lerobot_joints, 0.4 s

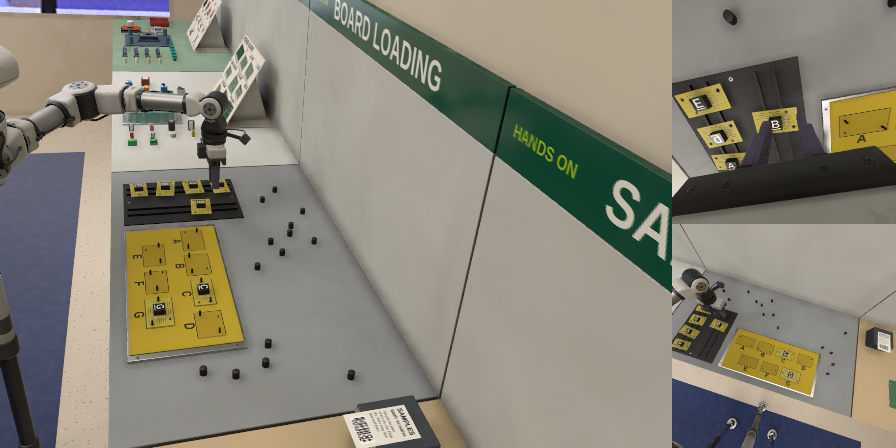R joints -17 96 86 88 84 94 -29, 742 -253 953, -1 1 -100, -66 -75 0, 35. Torso joints 628. Base. Camera -517 -1285 1729, 78 39 -48, 49 -87 9
{"j1.pos": -17.3, "j2.pos": 96.1, "j3.pos": 86.4, "j4.pos": 87.6, "j5.pos": 83.9, "j6.pos": 94.3, "j7.pos": -29.2, "grip.pos": 32, "t1.pos": 627.6, "forward.pos": 0.0, "left.pos": 0.0, "turn_left.pos": 0.0}

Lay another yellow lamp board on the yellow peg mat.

{"j1.pos": -18.2, "j2.pos": 95.6, "j3.pos": 87.8, "j4.pos": 72.2, "j5.pos": 85.6, "j6.pos": 94.1, "j7.pos": -13.1, "grip.pos": 32, "t1.pos": 627.3, "forward.pos": 0.0, "left.pos": 0.0, "turn_left.pos": 0.0}
